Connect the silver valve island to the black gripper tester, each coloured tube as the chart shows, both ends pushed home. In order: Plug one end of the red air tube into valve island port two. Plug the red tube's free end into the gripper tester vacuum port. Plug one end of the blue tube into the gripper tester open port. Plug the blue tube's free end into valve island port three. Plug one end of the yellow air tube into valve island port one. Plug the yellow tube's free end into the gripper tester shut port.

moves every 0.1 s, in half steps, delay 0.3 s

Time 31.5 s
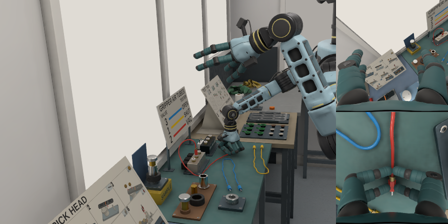C516 R568683689500600500433500574000t519493610i519508610m481511607r481490607e637595695 L532543513427548549568541561112t519566631i519434631m481434631r481566631e604584473

R502470501i500492495m500495497r500505497
R503468500t500506496i500492494
R503470500t500506495i500491493m500494496r500506496
R502478501m500493496r500507496
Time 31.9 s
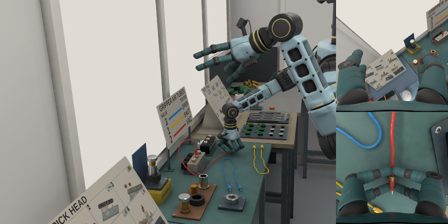C516 R568680690500600500433500574000t519494610i519508610m481511608r481490608e638593697 L532542513427548549568541561112t519566631i519434631m481434631r481566631e604584473

R502488501t500507495i500490493m500493495r500507495
Rm500492495r500508495
Rt500507494i500489492m500492494r500508494
Rm500491494r500509494
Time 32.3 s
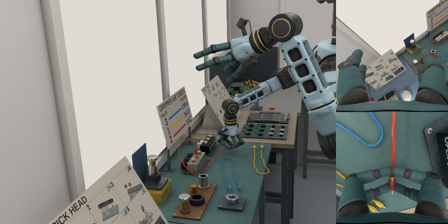C516 R568675690500600500433500574000t519494610i519508610m481510608r481490608e639592698 L532542513427548549568541561112t519566631i519434631m481434631r481566631e604584473

Rt500508493i500488490m500491493r500510493
R502492501497502503500i500487490m500490493
R500480503492504509500m500490492r500511492
R497472510487506518500t500509493m500489492
R496470517484508526500
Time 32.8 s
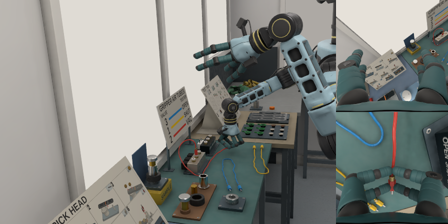C516 R568675690500600500433500574000t519494609i519508609m481510608r481490608e639592698 L532542513427548549568541561112t519566631i519434631m481434631r481566631e604584473

R492472528484508534500
R491476532485510540500
R489480538487512544500i500487489
R488482537490512546500
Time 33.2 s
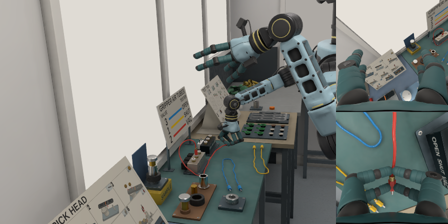C516 R567671691491599495435499576000t519494609i519508609m481510608r481490608e643590701 L532543513427548549568541561112t519566631i519434631m481434631r481566631e604584473

R488484537493512546500
R488484537494512547500
R486482535496512549500
R486482535498514548500
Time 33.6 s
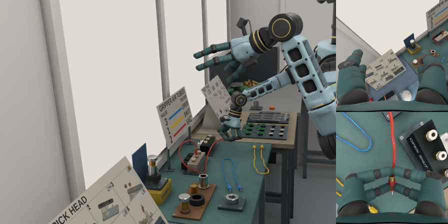C516 R564667697464593488443488581000t519494609i519508609m481510608r481490608e656588706 L532542513427548549568541561112t519566631i519434631m481434631r481566631e604584473

R486480535500514547500
R487478534500514547500
R486476532500514547500
R483472533498516548500
